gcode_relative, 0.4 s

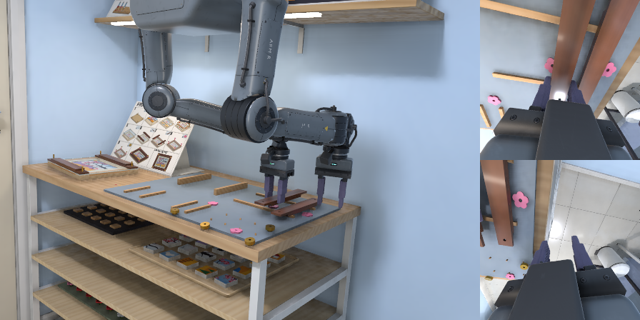R 349 -196 85, 0 0 -100, 56 -83 -1, 46. L 325 -2 49, 0 0 -100, 21 -98 0, 35. Base. Camera -591 -943 402, 62 76 -18, 78 -62 6

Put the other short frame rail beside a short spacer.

T1 G91 G1 X-5.2 Y76.1 Z0.1 A-0.1 B0.0 C-12.7 S45.6
T2 G91 G1 X-37.7 Y44.3 Z35.8 A-0.1 B-0.1 C0.0 S25.5
